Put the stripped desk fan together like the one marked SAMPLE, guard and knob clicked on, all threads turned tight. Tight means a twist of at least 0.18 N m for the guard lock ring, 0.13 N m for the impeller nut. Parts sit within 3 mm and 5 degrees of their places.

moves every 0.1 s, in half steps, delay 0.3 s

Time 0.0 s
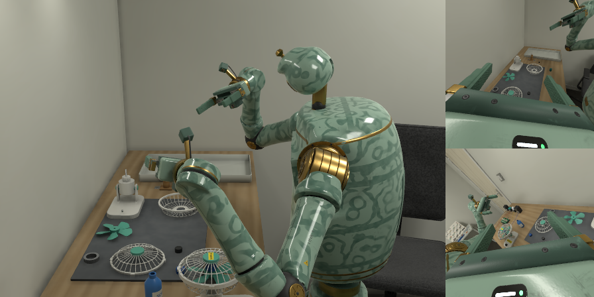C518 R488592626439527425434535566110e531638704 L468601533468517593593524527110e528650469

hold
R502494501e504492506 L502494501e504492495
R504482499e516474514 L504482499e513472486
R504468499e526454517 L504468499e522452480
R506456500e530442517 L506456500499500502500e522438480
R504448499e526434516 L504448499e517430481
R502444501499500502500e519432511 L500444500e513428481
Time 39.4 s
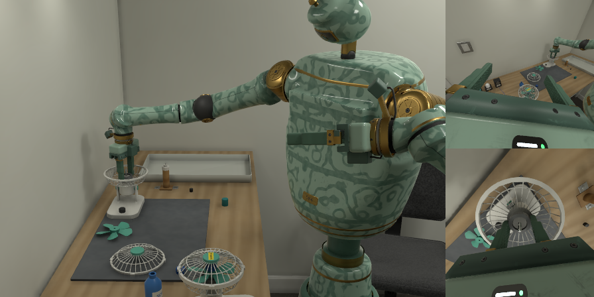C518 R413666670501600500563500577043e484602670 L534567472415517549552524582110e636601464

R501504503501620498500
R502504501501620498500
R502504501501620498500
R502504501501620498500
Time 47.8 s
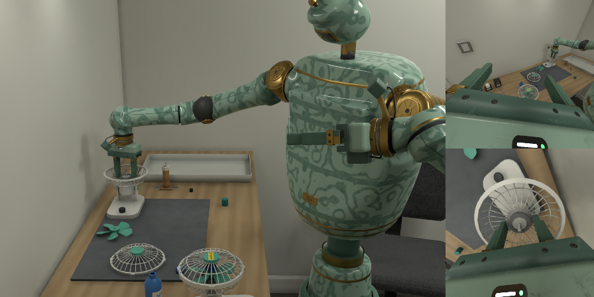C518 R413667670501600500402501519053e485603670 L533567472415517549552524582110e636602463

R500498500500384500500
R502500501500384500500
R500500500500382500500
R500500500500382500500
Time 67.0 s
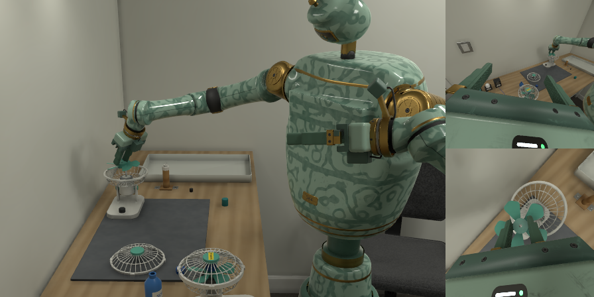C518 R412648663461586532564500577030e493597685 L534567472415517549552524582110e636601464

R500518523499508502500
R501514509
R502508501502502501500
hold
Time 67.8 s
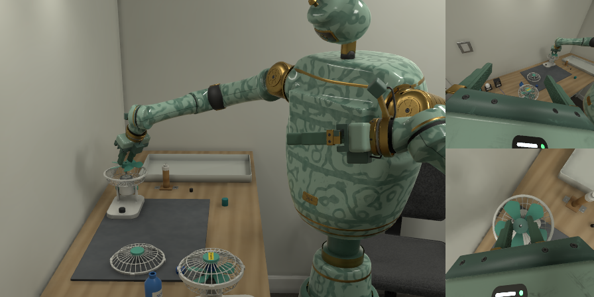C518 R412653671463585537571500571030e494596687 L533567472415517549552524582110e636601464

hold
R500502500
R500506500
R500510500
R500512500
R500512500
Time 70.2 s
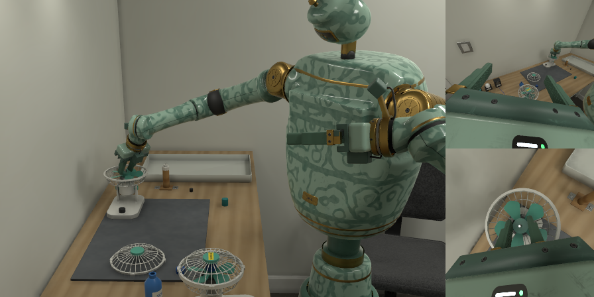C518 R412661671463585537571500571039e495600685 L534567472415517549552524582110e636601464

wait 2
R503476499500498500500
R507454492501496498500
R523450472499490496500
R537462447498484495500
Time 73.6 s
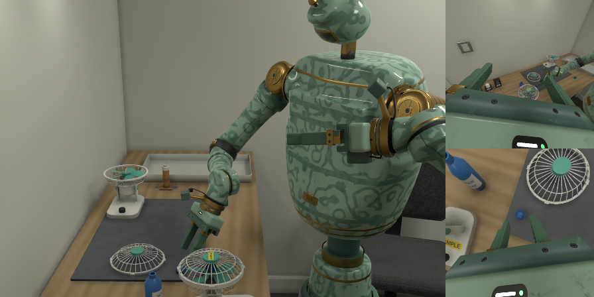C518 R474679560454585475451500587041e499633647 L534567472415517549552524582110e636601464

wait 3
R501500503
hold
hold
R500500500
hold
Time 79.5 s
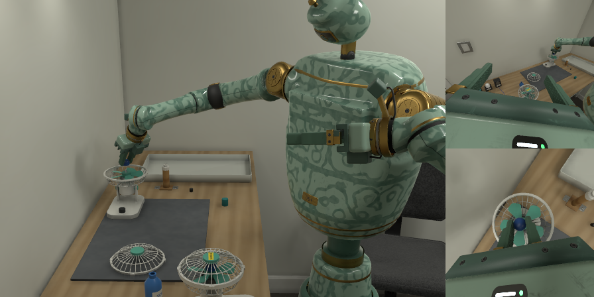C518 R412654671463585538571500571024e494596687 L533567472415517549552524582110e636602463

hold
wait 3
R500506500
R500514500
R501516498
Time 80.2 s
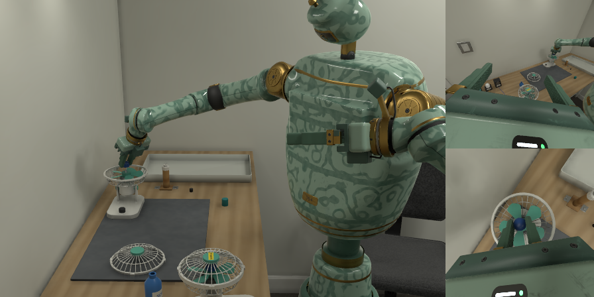C518 R412655671463585538571500571024e494596687 L534567472415517549552524582110e636602463

R502514501
R502514501
R500514500
R500508500
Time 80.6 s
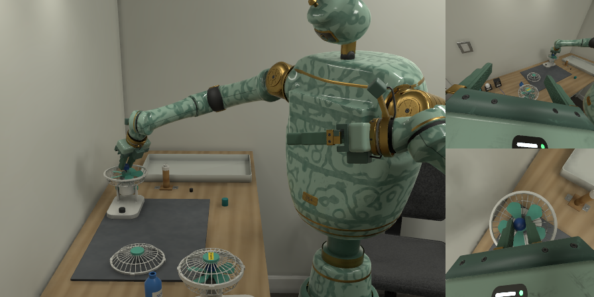C518 R412658671463585538571500571024e494597686 L533567472415517549552524582110e636602463

hold
hold
R502504501498482482511
R502502501495464466500
R500498500492454461500
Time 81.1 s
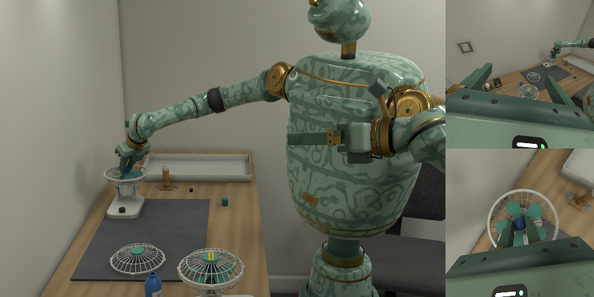C518 R412659671463585538571500571024e494598686 L534567472415517549552524582110e636602463

R501496498491452465500
R501496496490450467500
R503496499490450469500
R503498499487450470500
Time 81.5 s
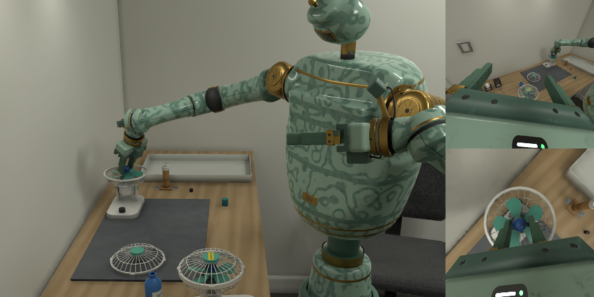C518 R412659671476594525545488588035e492597684 L533567472415517549552524582110e636602463

R503502499485450471500
R501502498481448474500
R501500498482452479500
R503498499489470488500
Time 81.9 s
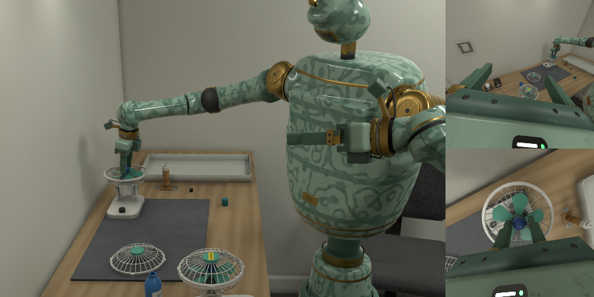C518 R413659670489599511513490599035e488598679 L534567472415517549552524582110e636602463

hold
R502500501500498500500
hold
R500500500
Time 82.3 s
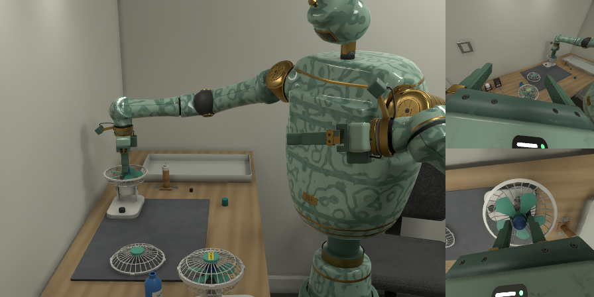C518 R413659670500600500485500599035e485598674 L533567472415517549552524582110e636602463

hold
hold
R500502500500532500485
R500506500500568500500
R500506500500594500500
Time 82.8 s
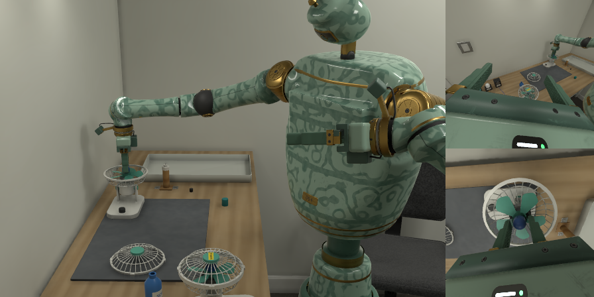C518 R413659670500600500485500599035e485598674 L533567472415517549552524582110e636602463

R500506500501608498500
R500506500501614498494
R500506500500614500500
R500506500500614500500
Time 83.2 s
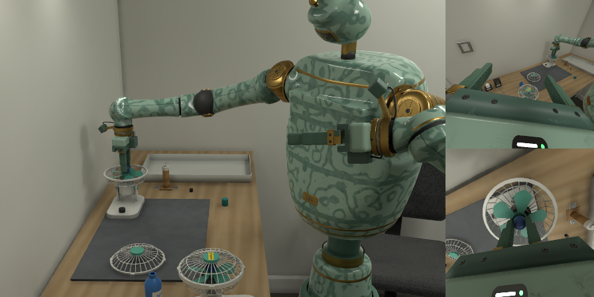C518 R413660670500600500535500594025e485598674 L534567472415517549552524582110e636602463

R500506500501616498500
R500506500501618498500
R500506500500616500500
R498506499500614500500
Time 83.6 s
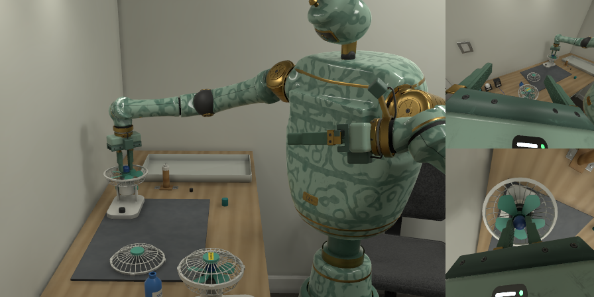C518 R413660670500600500593500538024e485598674 L534567472415517549552524582110e636602463

R498506499500616500500
R498506499500616500500
R497506501500616500500
R497506501500616500500
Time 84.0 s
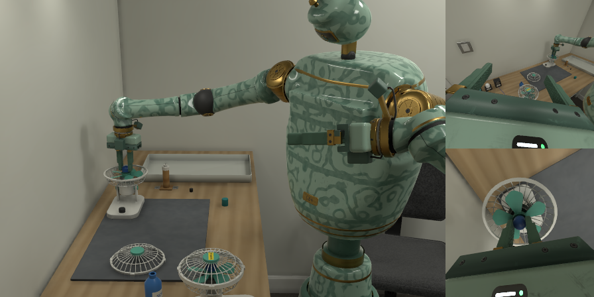C518 R413660670500600500590500457024e485598674 L534567472415517549552524582110e636602463

R497506501500616500500
R497506501500616500500
R497506501500614500500
R499506502500616500500
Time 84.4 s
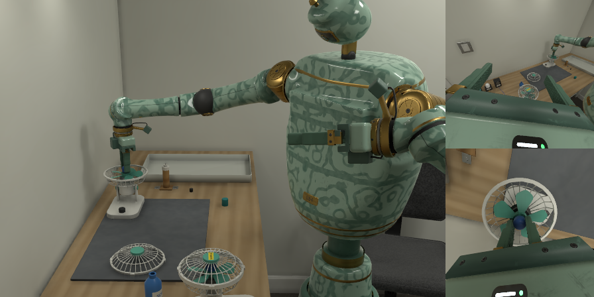C518 R413660670500600500528500404024e484597674 L534567472415517549552524582110e636602463

R499506502500616500500
R499506502500618500500
R499506502500616500500
R499506502500614500500
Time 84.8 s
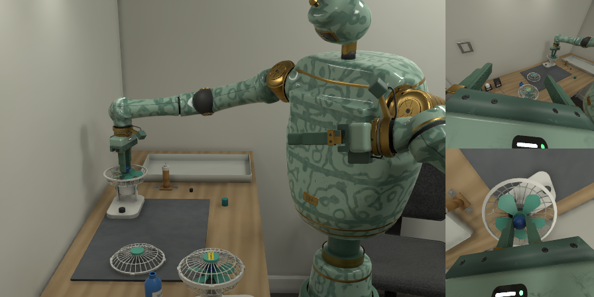C518 R413660670501600500448500415024e484597674 L534567472415517549552524582110e636602463

R499506502500614500500
R499504502500616500500
R499504502500610500500
R499502502500568500500
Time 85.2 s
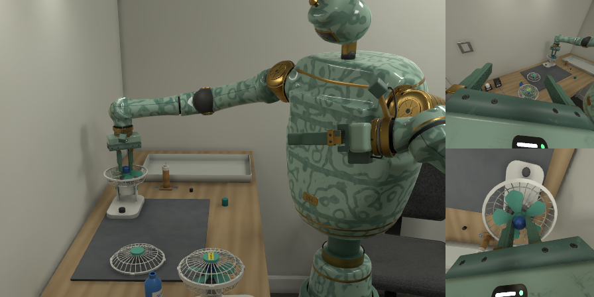C518 R413660670500600500402500481024e484597674 L534567472415517549552524582110e636602463

R501502503500526500500
hold
hold
R499502502501468498510
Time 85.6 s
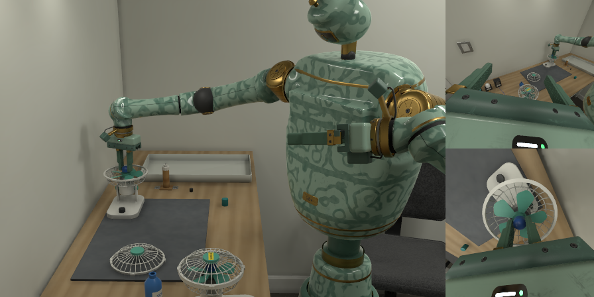C518 R413660670500600500409500542024e485597675 L534567472415517549552524582110e636602463

R499500502501434498500
R501498498500408500500
R503498499500394500500
R502498501500386500500
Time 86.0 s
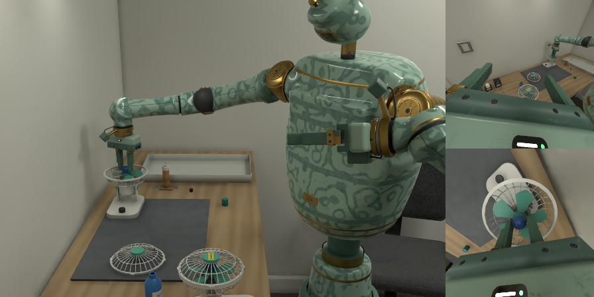C518 R413660670501600500404500528034e484597674 L534567472415517549552524582110e636602463

R500500500498386499500
R500500500498386499500
R500498500500386500500
R500498500500384500500
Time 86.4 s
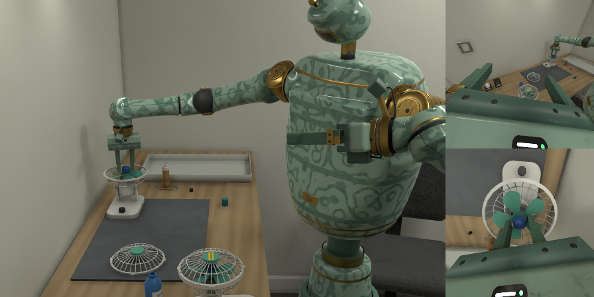C518 R413660670500600500411501454034e485597674 L534567472415517549552524582110e636601463

R500500500500386500500
R500500500499386502500
R502500501499388502500
R501498503500386500500e499496502
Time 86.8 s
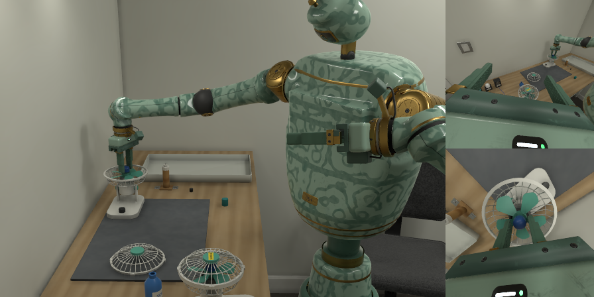C518 R413660670501600500485500401034e484598673 L534567472415517549552524582110e636602463

R500498500500386500500
R500500500500386500500
R502500501500388500500
R501500503500386500500
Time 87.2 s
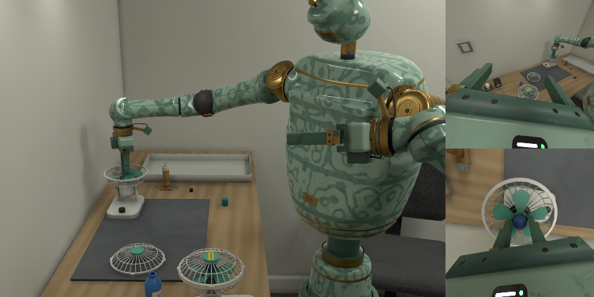C518 R413660670501600500555500416034e484598674 L534567472415517549552524582110e636602463

R500500500500384500500
R500500500499386502500
R500498500499386502500
R502498501500386500500
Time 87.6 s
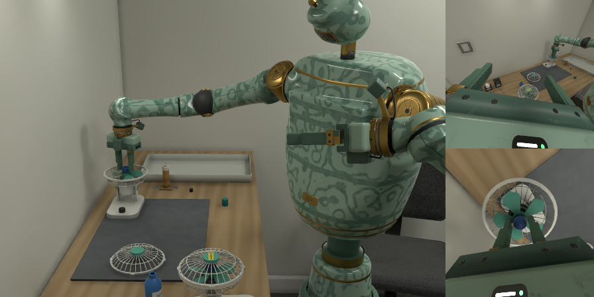C518 R413660670501600500599499483034e484598673 L534567472415517549552524582110e636602463

R500500500500386500500
R500500500499386502500
R500498500499386502500
R502498501500386500500
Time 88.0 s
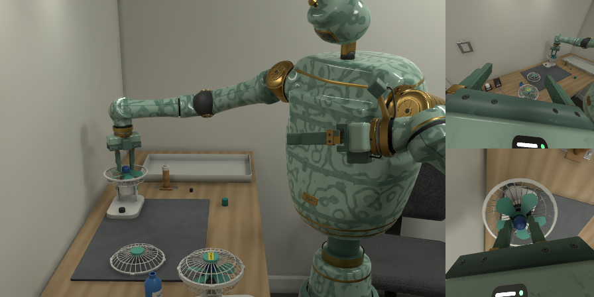C518 R413660670501600500579499562034e484599673 L534567472415517549552524582110e636602463

R500500500500394500500
R500500500500432500500
hold
R500498500500496500500
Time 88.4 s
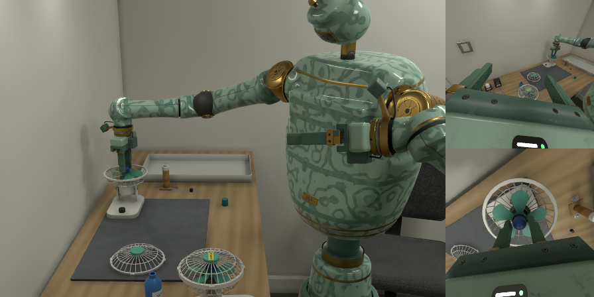C518 R413660670501600500508500600034e485600673 L534567472415517549552524582110e636602463

hold
hold
R500502500500534500485
R499504502500568500500
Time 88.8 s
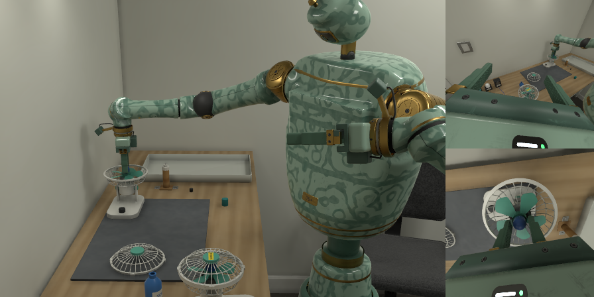C518 R413660670501600500487500599034e484600673 L534567472415517549552524582110e636602463

R499502502500594500500
R500502500502608501500
R500502500502612501494
R500502500500612500500e501492504
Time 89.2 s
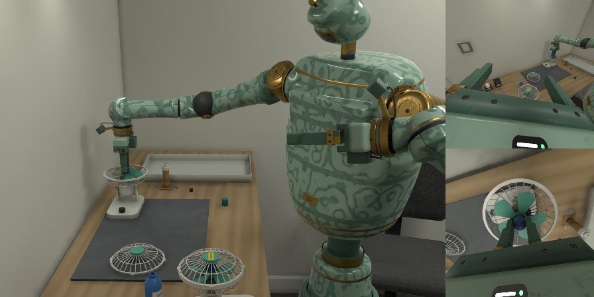C518 R413660670501600500519500598024e484599672 L534567472415517549552524582110e636602463

R500502500500616500500
R500502500500614500500
R500502500500614500500
R500502500500616500500
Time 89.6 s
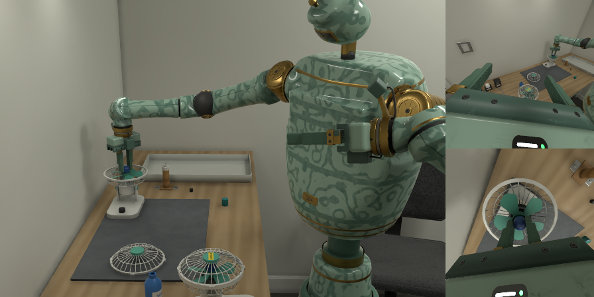C518 R413660670500600500585500553024e485598673 L534567472415517549552524582110e636601463

R500504500500614500500
R500504500500614500500
R500504500500614500500
R498502499500614500500
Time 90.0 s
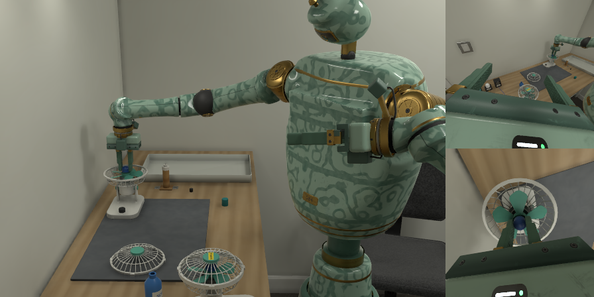C518 R413660670500600500596500473024e485598674 L534567472415517549552524582110e636602464

R498502499500614500500
R498504499500614500500
R498504499500614500500
R498504499500616500500
